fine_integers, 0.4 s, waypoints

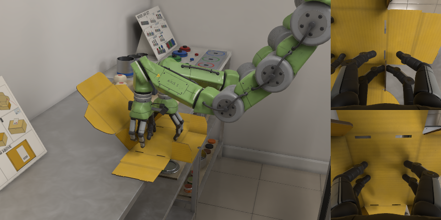R 543 -31 17, 0 0 -100, -100 -1 0, 81, tips 18 -48 147, 18 48 146, -18 49 146, -18 -47 146. L 580 122 58, 3 0 -100, 0 100 0, 44, tips 18 31 147, 18 -29 147, -18 -7 143, -18 7 143. Base. Camera 114 1332 720, 28 -88 -39, -95 -31 3
54298,-3057,1721,-22312,22091,28,8085,1848,-4843,14673,1842,4842,14637,-1842,4858,14644,-1842,-4701,14638,58042,12204,5751,-13,31101,-8,4398,1841,3060,14692,1842,-2939,14671,-1842,-715,14314,-1842,658,14296,0,0,0

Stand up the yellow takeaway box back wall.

53890,-3245,-550,-22239,22220,-58,6508,1870,-4833,14689,1842,4346,14836,-1842,3661,14743,-1842,-6299,14636,55613,12242,2739,-12,31410,38,4391,1841,3067,14689,1842,-2949,14665,-1842,521,13776,-1842,-692,13617,-16,2,1
